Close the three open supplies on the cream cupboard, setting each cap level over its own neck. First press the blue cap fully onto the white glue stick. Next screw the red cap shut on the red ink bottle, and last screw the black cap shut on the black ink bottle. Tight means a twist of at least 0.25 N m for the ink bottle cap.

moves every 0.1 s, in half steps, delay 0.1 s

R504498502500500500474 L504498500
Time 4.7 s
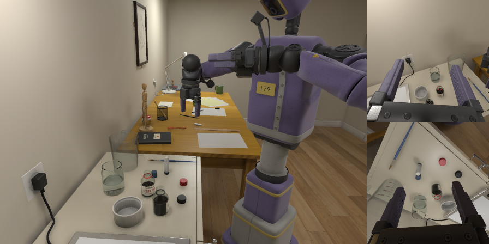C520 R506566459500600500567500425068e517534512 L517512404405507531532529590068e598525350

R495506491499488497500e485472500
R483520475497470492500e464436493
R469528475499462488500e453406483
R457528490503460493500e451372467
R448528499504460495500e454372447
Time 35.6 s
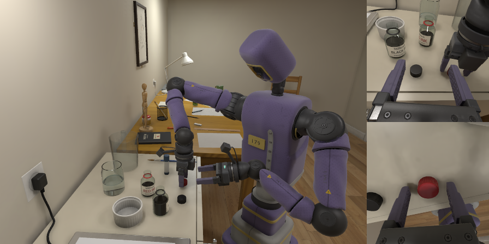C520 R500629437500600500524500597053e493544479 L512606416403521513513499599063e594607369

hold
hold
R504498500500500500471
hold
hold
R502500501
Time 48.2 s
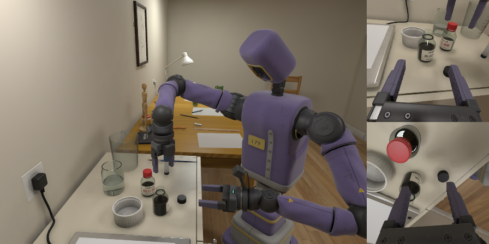C520 R484601417500600500563500578052e493540471 L513607392403508522522501598063e611599360

R519506495500400500500
R524512495500408500500
R532522492500424500500
R540540489497450501500e498502475
R544566489497478501500
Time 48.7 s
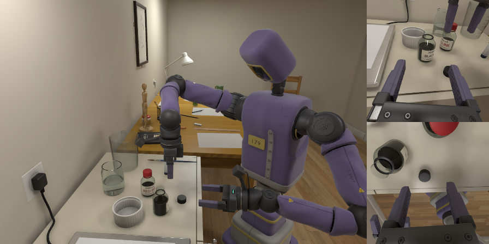C520 R491606415500600500485500599052e492541468 L513607392403508522522501598063e611599360

R542572490
R532560492
R519538495
hold
hold
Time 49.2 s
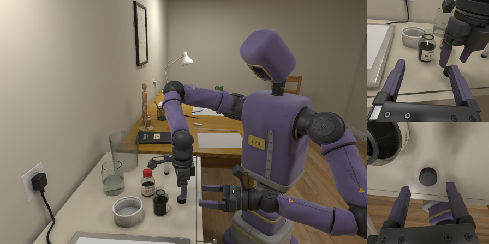C520 R499621412500600499480500598052e491545460 L513607392403508522522500598063e611599360

hold
hold
hold
L499500502
hold
hold
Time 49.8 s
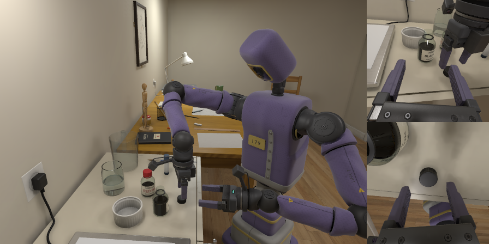C520 R499621412500600499480501598052e491545461 L512607392403508522522500598063e610599361

R504500502
hold
R502502501
R501514503502500501500
R501530503
R501534503501500498500
